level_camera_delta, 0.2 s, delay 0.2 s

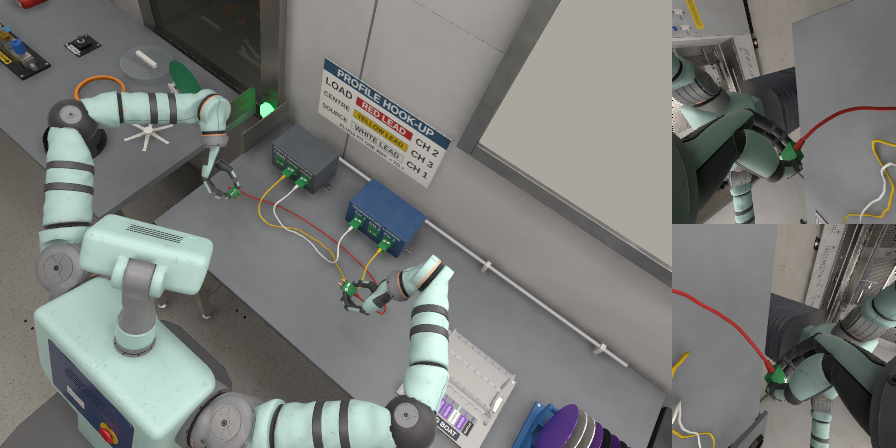R 156 960 410, -55 59 59, -51 32 -80, 20, tips 13 23 104, 18 57 105, 3 56 105. L -146 960 665, 68 62 -39, 68 -33 66, 21, tips 13 -22 104, 17 -55 105, 3 -55 105. Base. Camera 1900, 10 85 52, 99 -12 0

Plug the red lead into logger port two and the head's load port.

R501499531509532508485t500515496i500493498m500493497 L512498521493467491484t500490498i500507498m500503499 B500500500
